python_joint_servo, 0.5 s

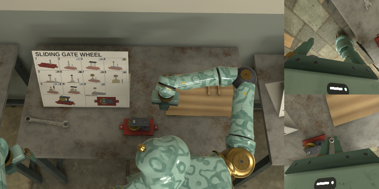R joints 112 34 -102 114 -113 98 -107, 438 -121 962, 0 0 -100, -42 -91 0, 16. L joints 29 139 -22 110 164 -95 40, 319 485 1142, 0 0 -100, 23 -97 0, 110. Torso joints 277. Base. Camera -62 150 2222, 42 -14 -90, -33 -95 0
right.servo_j([1.962, 0.601, -1.776, 1.995, -1.965, 1.713, -1.868])
right.gripper.move(0.016)
left.servo_j([0.510, 2.431, -0.382, 1.927, 2.859, -1.666, 0.699])
left.gripper.move(0.110)
torso.move(0.277)
base.move(0.000, 0.000, 0.000)

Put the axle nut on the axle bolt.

right.servo_j([1.931, 0.222, -1.735, 1.766, -1.935, 1.695, -1.900])
right.gripper.move(0.000)
left.servo_j([0.510, 2.431, -0.382, 1.927, 2.861, -1.666, 0.699])
